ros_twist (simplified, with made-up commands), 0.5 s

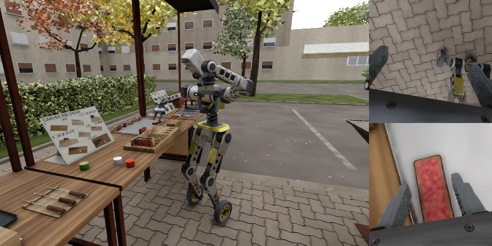R 176 -521 46, 59 24 -77, 37 -93 0, 56. L 464 419 323, 0 0 -100, 0 -100 0, 110. Base. Camera 1239 1118 518, -64 -73 -26, -75 66 -1

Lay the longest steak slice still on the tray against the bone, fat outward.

right_twist: {linear: {x: 0.001, y: -0.001, z: -0.038}, angular: {x: 0.00, y: 0.00, z: 0.00}}
right_gripper: {position: 0.056}
left_twist: {linear: {x: 0.000, y: 0.000, z: 0.000}, angular: {x: 0.00, y: 0.00, z: 0.00}}
left_gripper: {position: 0.110}
cmd_vel: {linear: {x: 0.000, y: 0.000}, angular: {z: 0.000}}
